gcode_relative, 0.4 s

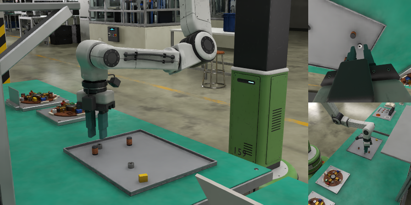R 740 77 52, 0 0 -100, 49 -87 0, 26. Base. Camera 1264 1003 411, -60 -76 -25, -78 62 -1

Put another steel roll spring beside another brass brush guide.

G91 G1 X-1.4 Y0.4 Z-13.2
